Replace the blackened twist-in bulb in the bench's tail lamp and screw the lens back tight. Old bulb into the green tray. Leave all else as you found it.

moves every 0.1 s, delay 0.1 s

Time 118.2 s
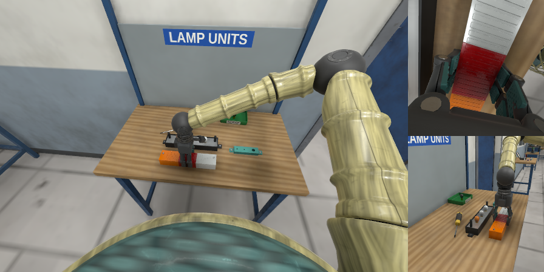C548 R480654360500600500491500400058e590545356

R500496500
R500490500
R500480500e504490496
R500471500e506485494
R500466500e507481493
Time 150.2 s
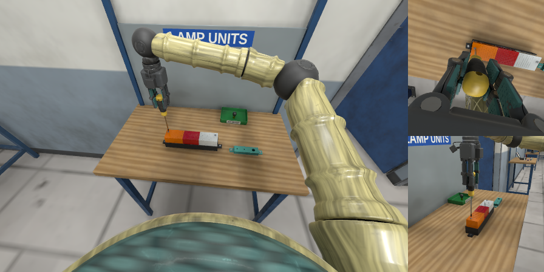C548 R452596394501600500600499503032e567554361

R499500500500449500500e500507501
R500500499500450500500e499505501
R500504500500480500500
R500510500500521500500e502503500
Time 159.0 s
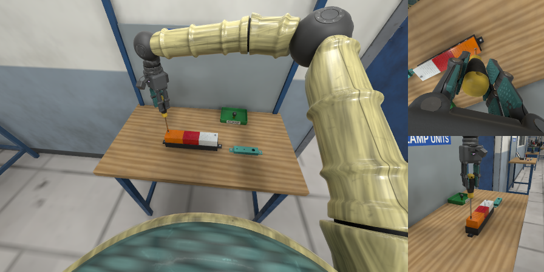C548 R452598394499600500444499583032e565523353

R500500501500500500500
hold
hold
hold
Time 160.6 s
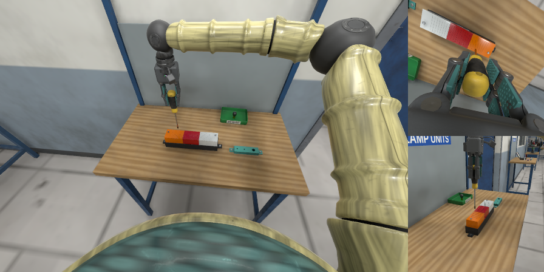C548 R468591392500600501403500476032e583531353

R523501497499449499500e523515499
R521500498500450500500e522513498
R521500497500450499500e521514498
R522500497500451499500e520514498
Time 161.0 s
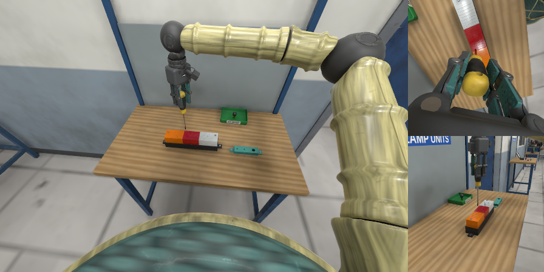C548 R478591391500600500448500415032e593537353

R522501497499451499500e521514497
R522500498499451499500e521513496
R522500498500451500500e520513496
R522500498500451500500e520512495
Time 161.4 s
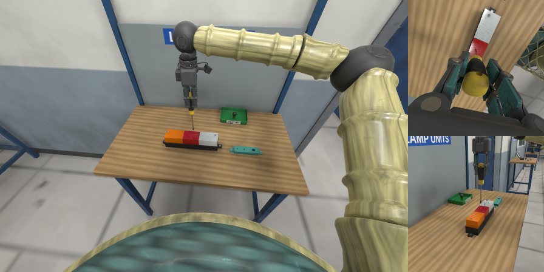C548 R488592391500600500520500402032e602543351

R522500497500451499500e519512495
R521501497500451499500e518512495
R521500498499451499500e519511494
R522500497499451499500e519510493
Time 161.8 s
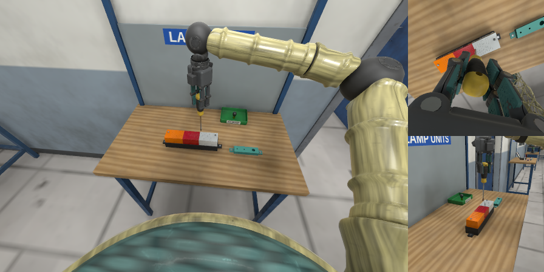C548 R498592390500600500582500442032e611549349

R522500497500451500500e518511493
R522500497500451500500e519511492
R522500498499451499500e518509492
R521500498499452499500e518500490
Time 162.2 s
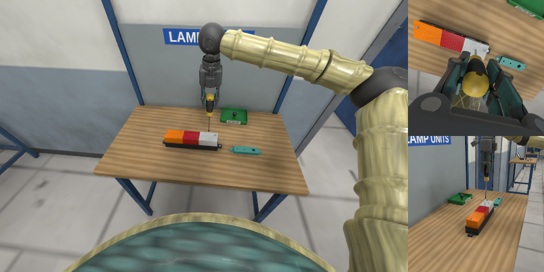C548 R508592389500600500599500513032e619553345

R519500497500455500500e517491488
R516499498500464500500
R508499499500481500500
hold
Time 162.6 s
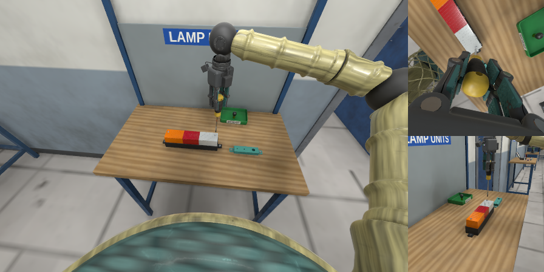C548 R515592388500600500580500560032e625551342

hold
hold
hold
hold
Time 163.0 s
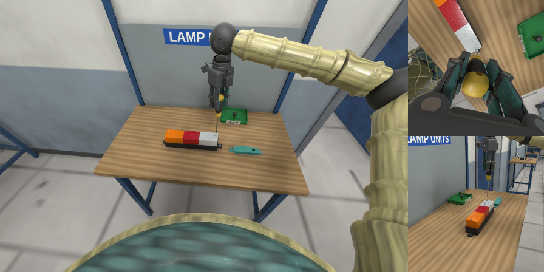C548 R515592388500600500580500560032e625551342

Re498509503
Re498520505
Re497526506
Re496527506
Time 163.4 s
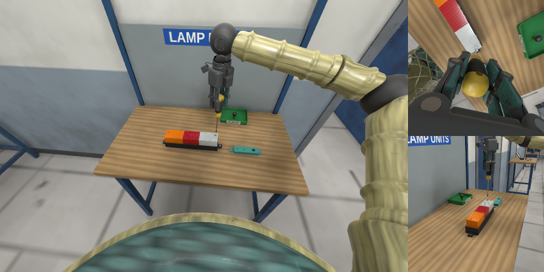C548 R514592388500600500580500560032e624558343

Re496525505
Re496518504
hold
R499499500500499499500
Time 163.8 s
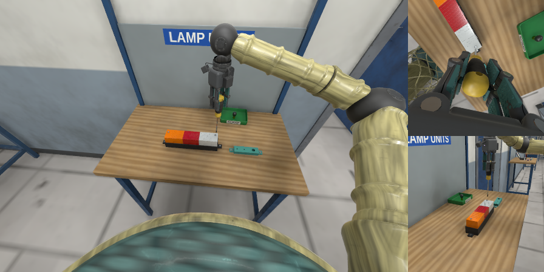C548 R515593388500600500580500560032e623566345

R499500499
R500499500500500500500
R500500500
hold
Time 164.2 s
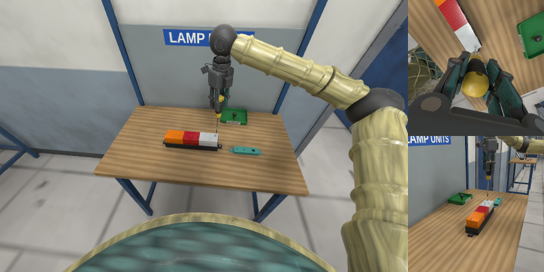C548 R515593388500600500580500560032e623566345

R498506500500501500500e502492498
R497511501e503486497
R498510501e503487497
R499508501500499501500e503490497
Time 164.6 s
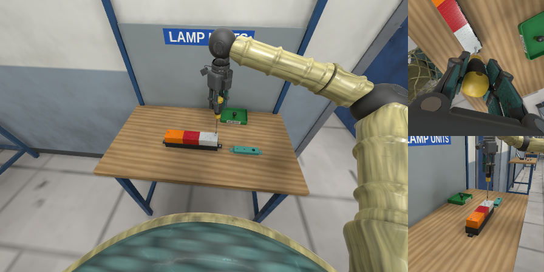C548 R514596389500600500580500560032e624561344

R500508500e503492497
R501506500500503501500e503492497
R500504500500521501500e502494498
R500504500500540500500e503497498
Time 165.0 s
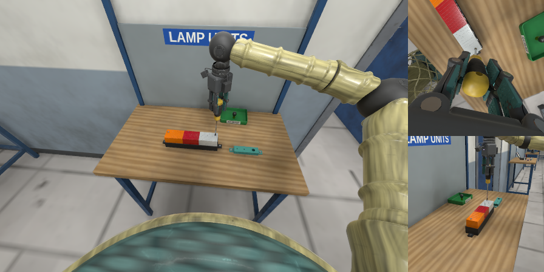C548 R514598389499600500587500549032e625558343

R500504500500548500500e502495498
R500504499500549500500e502495498
R500504499500550500500e502495498
R500504499500551500500e502495498
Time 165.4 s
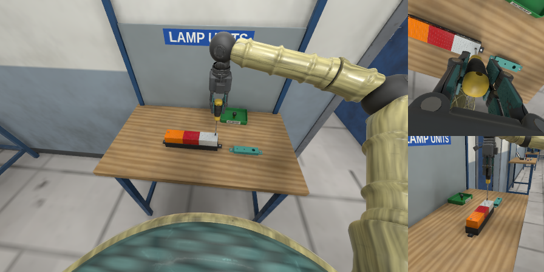C548 R514597389499600500597501478032e625554342

R500504499500550500500e500495499
R500504499500550500500e499492499
R499504499500550500500e499492499
R499504499500550500500e500495499
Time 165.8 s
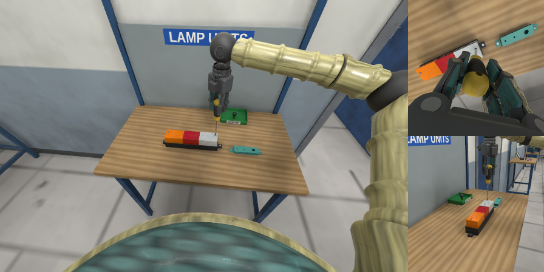C548 R514598388499600501555501417032e626551341

R499504500500550500500e498495500
R499504500499550500500e499492499
R499504500499550500500e498490499
R499504499500550499500e499492499
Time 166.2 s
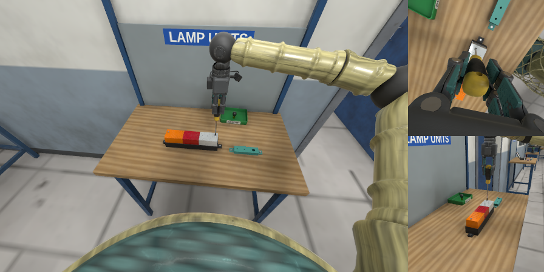C548 R514598388499600501483501401032e626547341

R499504499500550499500e498494500
R499504500499550500500e498491499
R500504500499550500500e497490499
R499504500499550500500e496492500
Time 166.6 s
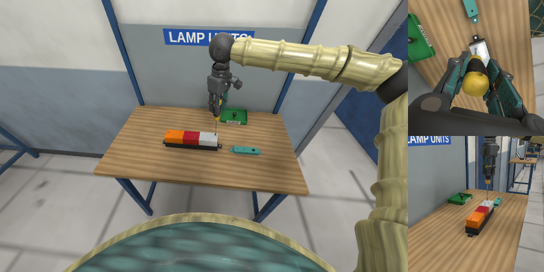C548 R514598388500600501426500433032e625544340

R499504500499550499500e496492500
R499504500499550500500e497491499
R499504500499550500500e497491499
R499504500499551500500e497490499
